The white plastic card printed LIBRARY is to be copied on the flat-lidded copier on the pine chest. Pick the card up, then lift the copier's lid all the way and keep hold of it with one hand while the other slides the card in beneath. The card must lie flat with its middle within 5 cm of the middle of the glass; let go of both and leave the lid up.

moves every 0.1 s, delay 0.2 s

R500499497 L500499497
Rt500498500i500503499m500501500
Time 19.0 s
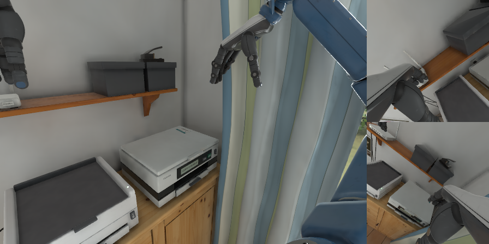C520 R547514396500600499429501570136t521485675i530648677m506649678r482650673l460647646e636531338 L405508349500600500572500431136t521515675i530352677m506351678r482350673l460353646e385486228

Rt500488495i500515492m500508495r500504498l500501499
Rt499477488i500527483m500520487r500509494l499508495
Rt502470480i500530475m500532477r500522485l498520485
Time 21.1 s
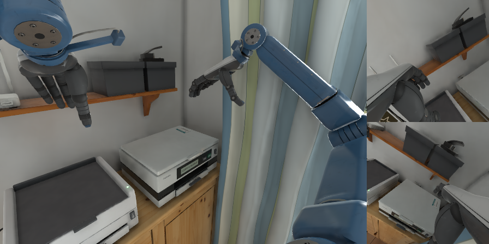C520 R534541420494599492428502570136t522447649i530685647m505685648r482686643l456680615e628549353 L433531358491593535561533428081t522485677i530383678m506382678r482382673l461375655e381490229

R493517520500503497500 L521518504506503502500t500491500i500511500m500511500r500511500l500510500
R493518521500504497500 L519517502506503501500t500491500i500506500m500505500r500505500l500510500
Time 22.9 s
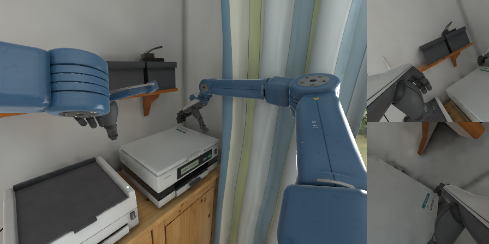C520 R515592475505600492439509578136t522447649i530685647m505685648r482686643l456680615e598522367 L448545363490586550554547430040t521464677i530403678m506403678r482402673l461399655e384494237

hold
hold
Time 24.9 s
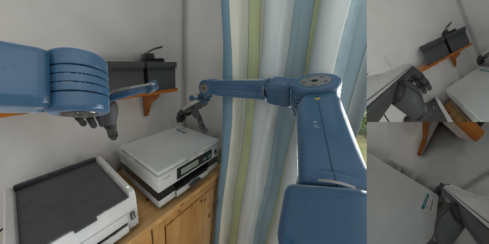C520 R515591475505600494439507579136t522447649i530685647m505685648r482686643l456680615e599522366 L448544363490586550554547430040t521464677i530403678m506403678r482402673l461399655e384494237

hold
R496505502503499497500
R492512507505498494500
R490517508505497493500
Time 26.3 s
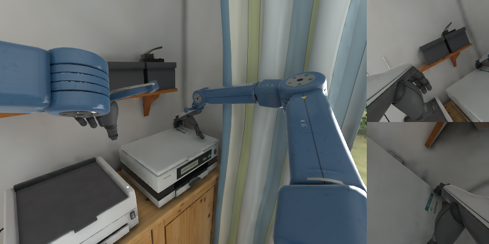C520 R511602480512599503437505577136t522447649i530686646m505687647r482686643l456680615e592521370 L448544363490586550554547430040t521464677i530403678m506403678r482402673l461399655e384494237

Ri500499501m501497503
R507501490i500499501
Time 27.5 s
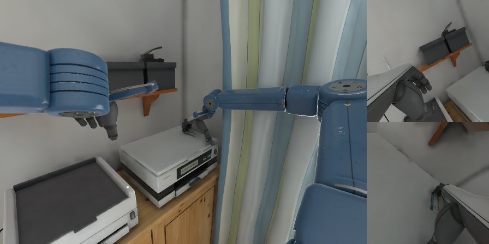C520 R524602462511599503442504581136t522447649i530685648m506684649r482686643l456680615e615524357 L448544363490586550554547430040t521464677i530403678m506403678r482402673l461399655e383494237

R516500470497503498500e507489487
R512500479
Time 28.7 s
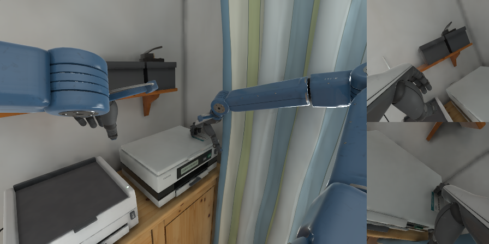C520 R533602445512599501454505589136t522447649i530685647m506686648r482686643l456680615e621511344 L448544363490586550554547430040t521464677i530403678m506403678r482402673l461399655e384494237

R500501486498512499500
R499501486498512499500m500496502
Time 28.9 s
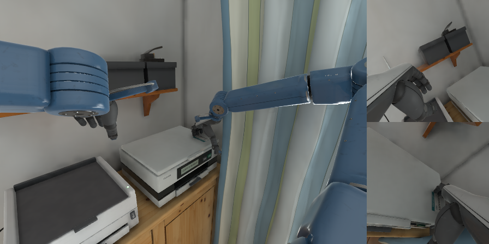C520 R533602442512599500463505593136t522447649i530685647m506687647r482686643l456680615e620508343 L448544363490586550554547430040t521464677i530403678m506403678r482402673l461399655e384494237

R498501486498512499500e484488506
R497501486498512499500
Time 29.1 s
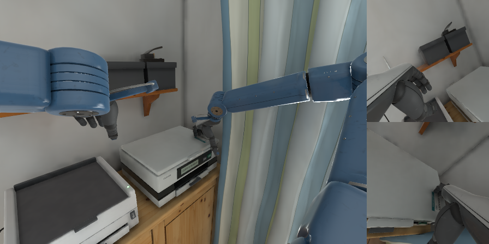C520 R533602440512599499472505596136t522447649i530685647m505687647r482686643l456680615e618506343 L448544363490586550554547430040t521464677i530403678m506403678r482402673l461399655e384494238

R497501487498512499500m500496503
R497501488498510499500m500496503
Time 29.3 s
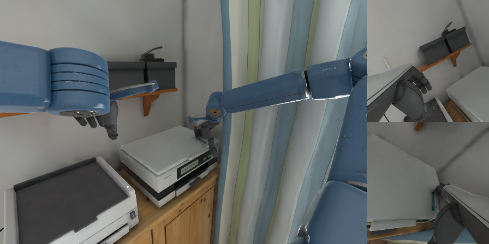C520 R532602437512599498480505598136t522447649i530685647m505686647r482686643l456680615e616503342 L448544363490586550554547430040t521464677i530403678m506403678r482402673l461399655e384494238

R499501491498506500500
hold
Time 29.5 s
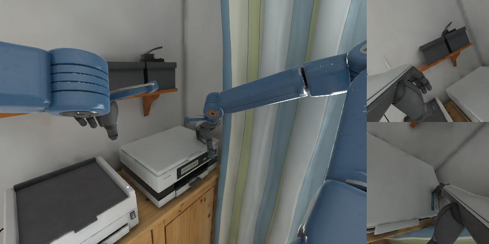C520 R532602436512599497486504599136t522447649i530685647m506686647r482686643l456680615e614500342 L448544363490586550554547430040t521464677i530403678m506403678r482402673l461399655e384494238

Rm500495503
hold
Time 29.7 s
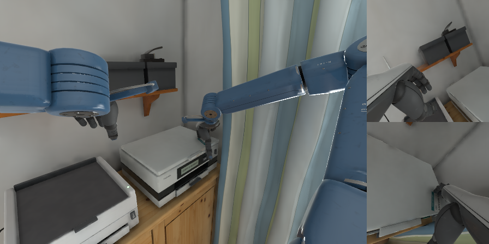C520 R531602434512599497493504600136t522447649i530685647m506686648r482686643l456680615e613499342 L448545363490586550554547430040t521464677i530403678m506403678r482402673l461399655e384494238

R501501496
R502501491
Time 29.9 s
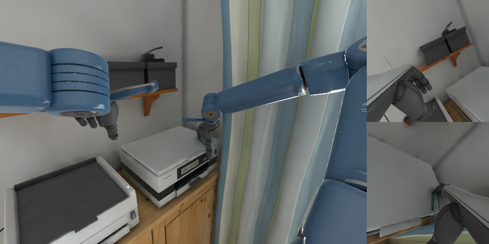C520 R531602434512599497493504600136t522447649i530685647m506686648r482686643l456680615e613499342 L448544363490586550554547430040t521464677i530403678m506403678r482402673l461399655e384494238

R503501484497501499500i500500501
R504501480
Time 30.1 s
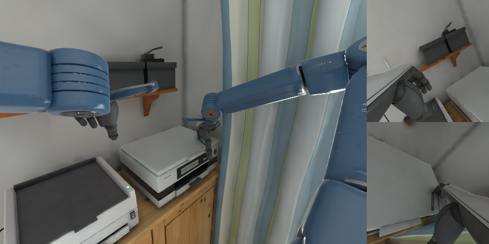C520 R531602434512599497493504600136t522447649i530685647m506686648r482686643l456680615e613499342 L448544363490586550554547430040t521464677i530403678m506403678r482402673l461399655e384494238

R505501479i500499501
R505502480m500495503
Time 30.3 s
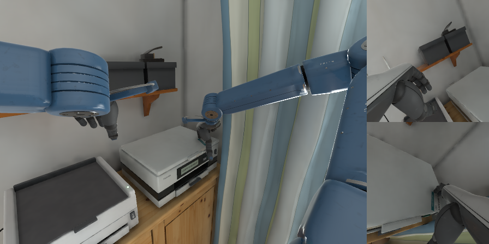C520 R532602432512599497493504600136t522447649i530685647m506686648r482686643l456680615e613498341 L448545363490586550554547430040t521464677i530403678m506403678r482402673l461399655e384494237

R504502482497500500500
R503502487
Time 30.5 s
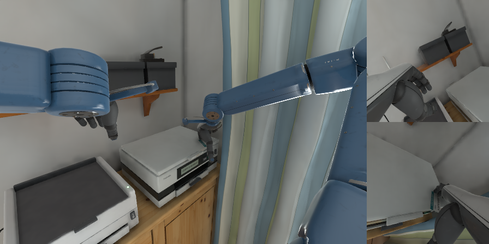C520 R532602428512599497493504600136t522447649i530685647m505685648r482686643l456680615e615497339 L448545363490586550554547430040t521464677i530403678m506403678r482402673l461399655e384494237

R501501494
R500498499
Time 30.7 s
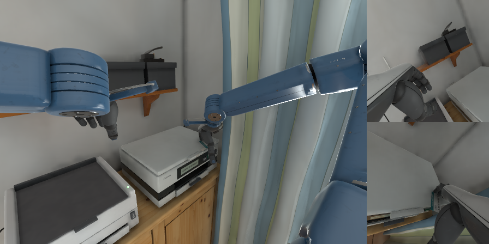C520 R533602425512599497493504600136t522447649i530685647m505685648r482686643l456680615e616497337 L448544363490586550554547430040t521464677i530403678m506403678r482402673l461399655e384494238

R500495501
R500490500
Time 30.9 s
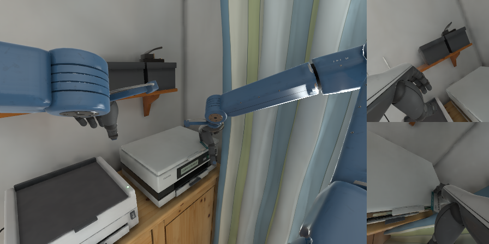C520 R533602424512599497493504600136t522447649i530685647m505685648r482686643l456680615e616497337 L448544363490586550554547430040t521464677i530403678m506403678r482402673l461399655e384494238

R500486498e496497501
R500487497i500500499m500502499e496497501
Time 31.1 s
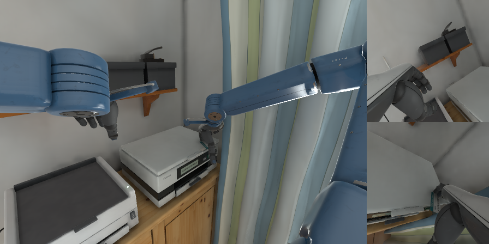C520 R533601425512599495493505600136t522447649i530684648m505683649r482686643l456680615e616497337 L448545363490586550554547430040t521464677i530403678m506403678r482402673l461399655e384494238

Rm500504498e497499503
hold
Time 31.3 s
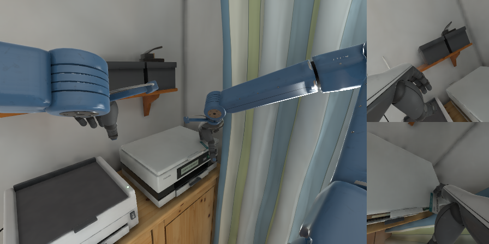C520 R533599424512599494493507600136t522447649i530684648m506681651r482686643l456680615e616496335 L448545363490586550554547430040t521464677i530403678m506403678r482402673l461399655e384494237

hold
Rm500501499
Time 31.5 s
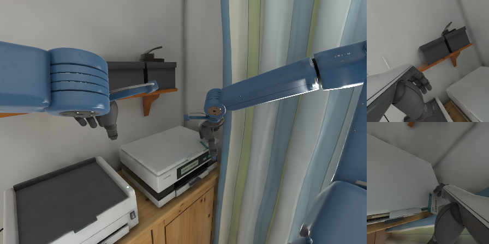C520 R533598424512599494493507600136t522447649i530684647m506683650r482686643l456680615e615495335 L448544363490586550554547430040t521464677i530403678m506403678r482402673l461399655e384494237

hold
R500499499
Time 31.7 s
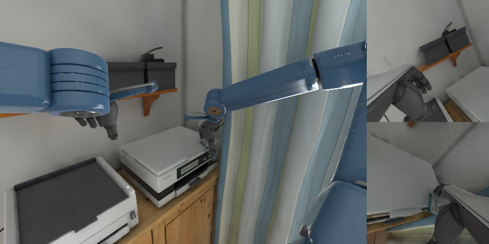C520 R533598425512599494493507600136t522447649i530684647m505685649r482686643l456680615e615495336 L448544363490586550554547430040t521464677i530403678m506403678r482402673l461399655e384494238

R500499499
R500499498
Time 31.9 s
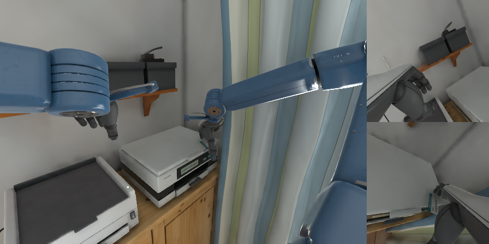C520 R533598425512599494494507600136t522447649i530684647m505685648r482686643l456680615e615495335 L448545363490586550554547430040t521464677i530403678m506403678r482402673l461399655e384494238

hold
hold
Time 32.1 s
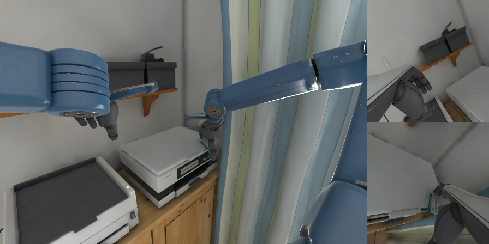C520 R533598425512599494494507600136t522447649i530684647m505685648r482686643l456680615e615495335 L448545363490586550554547430040t521464677i530403678m506403678r482402673l461399655e384494237

R500499492505499504500t500503502i500497504m500496504r500497504l501496505
R500499486509498508500t500508505i500493508m500493508r500493507l502494508
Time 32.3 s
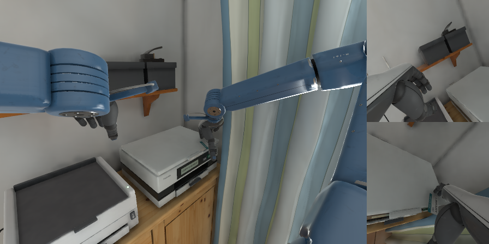C520 R533598425512599494494507600136t522447649i530684647m505685648r482686643l456680615e615495336 L448545363490586550554547430040t521464677i530403678m506403678r482402673l461399655e384494237

R501500483513497510500t500509509i500490511m500490511r500490510l503492510
R503501484515496509500t500511511i500489511m500489511r500489510l503491510
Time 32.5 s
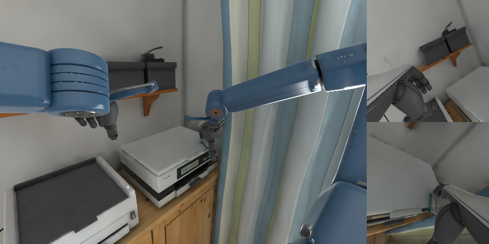C520 R533598424511599496493505600136t522448649i530684648m505685649r482685644l456679617e617495334 L448545363490586550554547430040t521464677i530403678m506403678r482402673l461399655e384494237

R504504488516496507500t500511509i500489510m500489510r500489510l503490510 L501498496
R505507492517495505500t500511507i500489509m500489509r500489509l501490509
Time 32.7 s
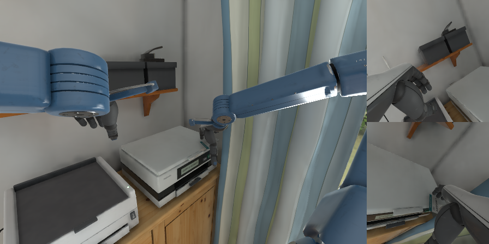C520 R533598421502600508490492599136t522456656i530676657m506677658r482677652l458672625e623497329 L448545363490586550554547430040t521464677i530403678m506403678r482402673l461399655e384494237

R505509496517495504500t500509505i500489508m500489508r500490509l500490509
R505509497517495503500i500489507m500489507r500490508l500491508
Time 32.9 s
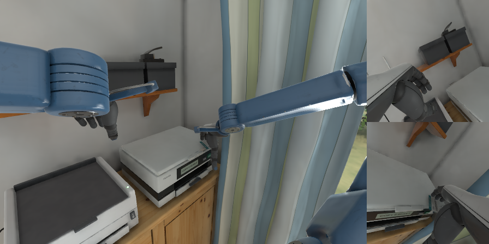C520 R533599421498599517488483598136t521461661i530671662m506671663r482672657l460667630e628500325 L448544363490586550554547430040t521464677i530403678m506403678r482402673l461399655e383494238

R505509497517495503500t500503502i500489507m500489507r500489507l500491507
R506508496518495503500t500502501i500490507m500490506r500489507l500490507
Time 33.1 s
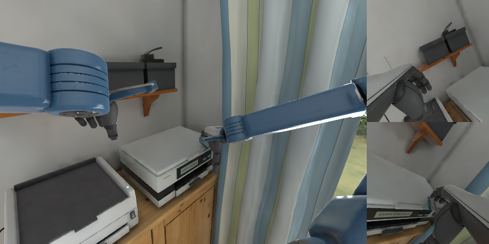C520 R534601421493595531485468593136t522469666i530662668m506662670r482664664l460659637e633506324 L448544363490586550554547430040t521464677i530403678m506403678r482402673l461399655e383494238

R506508496518495503500t500503502i500490506m500489505r500489505l500491506
R506508495518496503500t500505503i500489504m500489502r500489503l501491505
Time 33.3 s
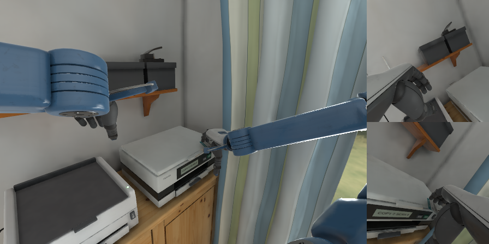C520 R535603421489590543482456588136t522471667i530655673m506656674r482656669l460653642e639513321 L448545363490586550554547430040t521464677i530403678m506403678r482402673l461399655e383494238

R507508496517496503500t500508505i500489502m500489501r500489501l501492504
R507507496517497504500t500510506i500490501m500490501r500489500l500494503
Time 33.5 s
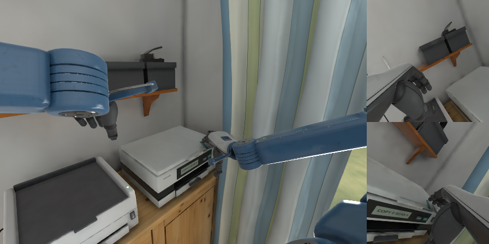C520 R536604421485583553480445581136t521473669i530649677m506649677r482649672l460647646e643520320 L448545363490586550554547430040t521464677i530403678m506403678r482402673l461399655e383494238

R507502497517498504500t500511505i500491500m500490500r500490500l500498501
R507498496518500504500t500511504i500490500m500490500r500490500
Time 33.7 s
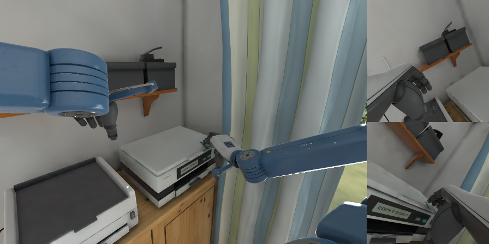C520 R536605421482578561479437575136t521477671i530643678m506643677r482644673l461642648e646526319 L448544363490586550554547430040t521464677i530403678m506403678r482402673l461399655e383494238

R507495496518501504500t500511502i500490500m500490500r500490500
R507494495518502505500t500510501i500490500m500490500r500489500
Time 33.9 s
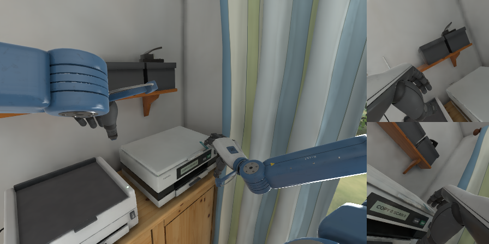C520 R538605421478566571480425563128t521485675i530635678m506635678r482635673l460640649e648531319 L448544363490586550554547430040t521464677i530403678m506403678r482402673l461399655e383494238

R507493495518502505500t500510500i500490500m500489500r500489500
R507494496518502505500t500509500i500490500m500489500r500489500
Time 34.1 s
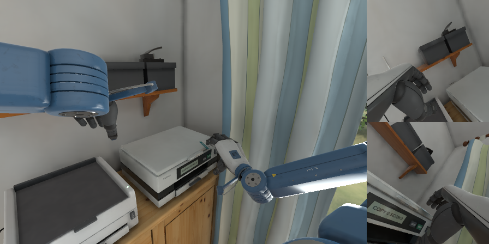C520 R539603420476556580483417553114t521493677i529628678m506628678r482628673l461640649e649535320 L448545363490586550554547430040t521464677i530403678m506403678r482402673l461399655e383494238

R508494497518502505500t500510500i500489500m500489500r500490500
R507495498517503505500t500510500i500489500m500489500r500490500
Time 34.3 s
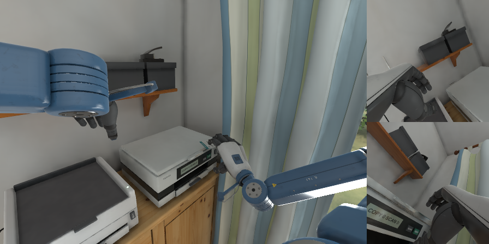C520 R540601419475544586487410542101t522499677i529621678m506621678r482621673l461640649e648539322 L448545363490586550554547430040t521464677i530403678m506403678r482402673l461399655e383494238

R504498503517504505500t500510500i500489500m500489500r500489500l500508495
R500503508517505504500t500510500i500490500m500489500r500489500
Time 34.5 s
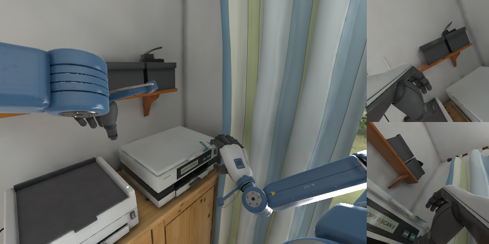C520 R541599419474532591491405530088t522505677i529614678m506614678r482614673l461640649e647542326 L448544363490586550554547430040t521464677i530403678m506403678r482402673l461399655e383494238

R497506512515506503500t500510500i500489500m500489500r500489500l500507496
R496507512512506502500t500510500i500489500m500490500r500489500l500503499
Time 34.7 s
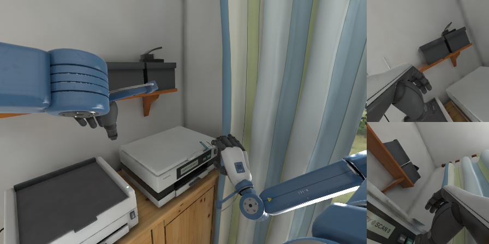C520 R542598420475520595495402519074t522511677i529607678m506607678r482607673l461645647e645547331 L448544363490586550554547430040t521464677i530403678m506403678r482402673l461399655e383494238

R498504508507504501500t500510500i500493500m500490500r500494500
Rt500510500i500494500m500495500r500495500
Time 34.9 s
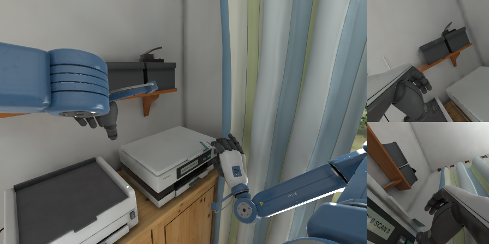C520 R541599422477511597498401511064t522516677i529602678m506601678r482602673l460648644e641552338 L448544363490586550554547430040t521464677i530403678m506403678r482402673l461399655e383494238

R502498498t500511500i500495500m500496500r500496500
R501497496500501500500t500511500
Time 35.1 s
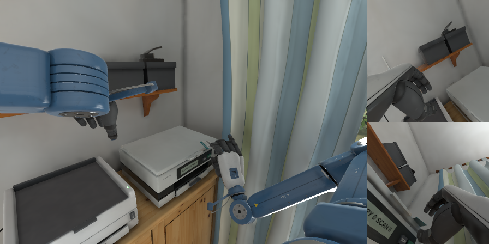C520 R540600424479505598499400505049t522524677i529595678m506594678r483596673l460650644e639556342 L448545363490586550554547430040t521464677i530403678m506403678r482402673l461399655e383494237

R501498497t500511500
Rt500503499i500498499m500499500l500498501
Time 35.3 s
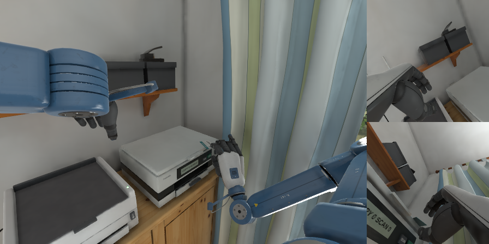C520 R541600424480505598499400505040t522531677i529592678m506592678r483593673l460650644e639556342 L448545363490586550554547430040t521464677i530403678m506403678r482402673l461399655e383494237

Rt501512497i500493498m500496499
Rt499502500i500501500m499500500l500497502
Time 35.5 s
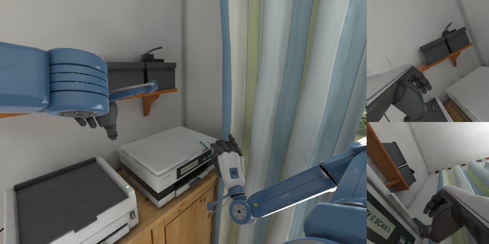C520 R541600424480505598499400505032t522537677i529591678m506591678r483592673l460649644e638556343 L448544363490586550554547430040t521464677i530403678m506403678r482402673l461399655e383494238

Rm500501500l500495503
R500498499t499499501l500493504
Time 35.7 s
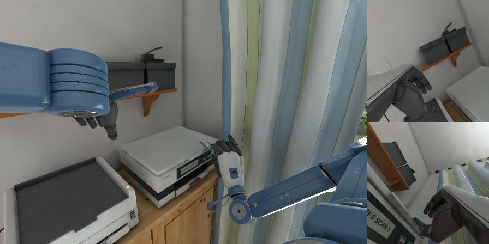C520 R541600424480505598499400505025t522542675i529587677m506589678r483592673l460647645e638556343 L448544363490586550554547430040t521464677i530403678m506403678r482402673l461399655e383494238

R500498498t501505498i500497499m500499499l500492504
Rt500501500i501500500m500501500l500501500
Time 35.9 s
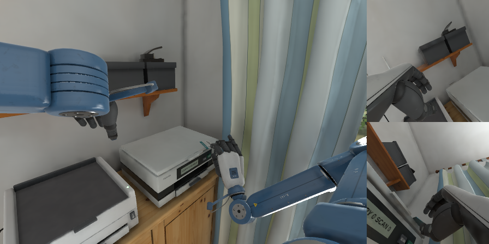C520 R541600424480505598499400505029t521540677i529591678m506591678r483592673l460644647e638556343 L448545363490586550554547430040t521464677i530403678m506403678r482402673l461399655e383494237

Rt500502500i500499500m500499500l500501500
Rt500506499i500497499m500498500l501498501
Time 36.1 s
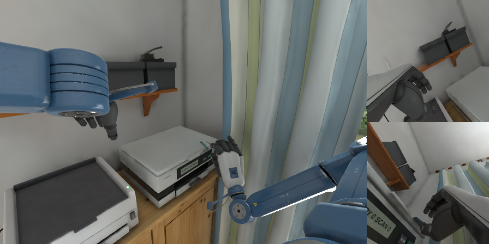C520 R541600425480505598499400505025t522544676i529589677m506590677r483592673l460639650e638556343 L448545363490586550554547430040t521464677i530403678m506403678r482402673l461399655e383494237

R499499502t500499500i500501500m500499500r500499500l501497501
R497499508t500499500i500499500l500496502
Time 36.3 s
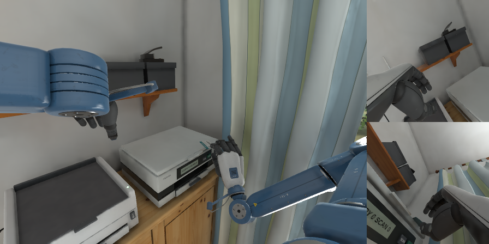C520 R541600425480505598499400505025t522543676i530590678m506590678r483592673l460641649e638556343 L448544363490586550554547430040t521464677i530403678m506403678r482402673l461399655e383494238

R495499513t500502499i500498500m500499500l500495502
R495499515t500499501i500501501m500501501
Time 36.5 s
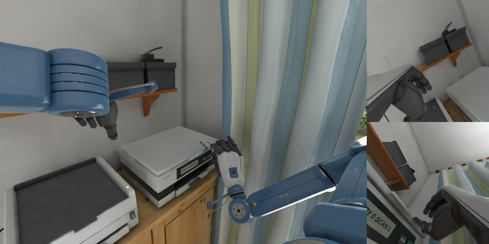C520 R540600426480505598499400505023t522545676i530589677m506589677r483591673l461637651e638557343 L448544363490586550554547430040t521464677i530403678m506403678r482402673l461399655e383494238

R495498515t500501500i500500499m500499500l500496502
R496498514t500505499i500497499m500498499l500494502
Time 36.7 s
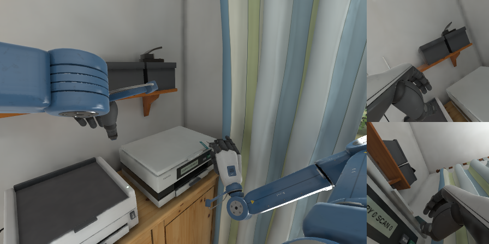C520 R539600428480505598499400505023t522545676i530588677m506589677r483591673l460635652e637557344 L448545363490586550554547430040t521464677i530403678m506403678r482402673l461399655e383494238

R497498509t500498500i500501500m500501500l501467503
R498498503i500503501l500467503
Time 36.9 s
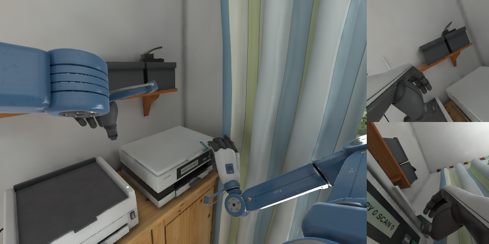C520 R538600433480505598499400505022t521545676i530588677m506589678r483591673l460632653e636558345 L448545363490586550554547430040t521464677i530403678m506403678r482402673l461399655e383494237

Rl500477501
Rt500498501l500489499
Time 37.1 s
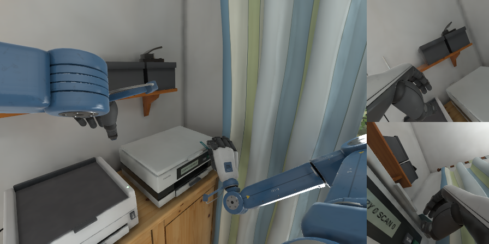C520 R538600434480505598499400505018t522548675i530586677m506588677r483591673l460621656e636559346 L448545363490586550554547430040t521464677i530403678m506403678r482402673l461399655e383494237

hold
hold
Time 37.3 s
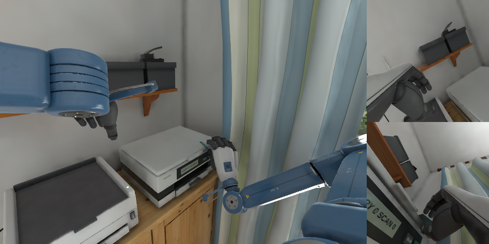C520 R537600435480505598499400505026t521543676i530590678m506590678r483591673l460598657e635559347 L448545363490586550554547430040t521464677i530403678m506403678r482402673l461399655e383494237

hold
R501498496
